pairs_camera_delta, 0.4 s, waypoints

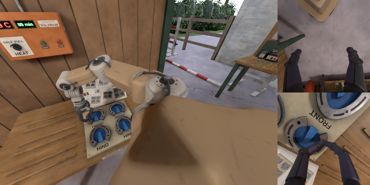R -338 176 667, 0 78 63, -45 56 -70, 0, tips 0 -5 146, 0 7 145. L -362 602 82, 0 78 63, 41 57 -71, 126, tips 0 74 147, 0 -73 147. Base. Head -75 39. Camera 618, 0 -78 -63

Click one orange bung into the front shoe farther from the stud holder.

R: position x=+0 y=-5 z=-2 rotation rx=+0.3 ry=+0.4 rz=+0.1 thumb thumb_x=+0 thumb_y=+15 thumb_z=-7 index index_x=+0 index_y=-18 index_z=-8 | L: position x=-1 y=-1 z=+1 rotation rx=-0.1 ry=+0.4 rz=+0.4 thumb thumb_x=+0 thumb_y=+0 thumb_z=+0 index index_x=+0 index_y=+0 index_z=+0 | base forward=+0 left=+0 turn_left=+0.0 | head pan=+0.1 tilt=+0.1
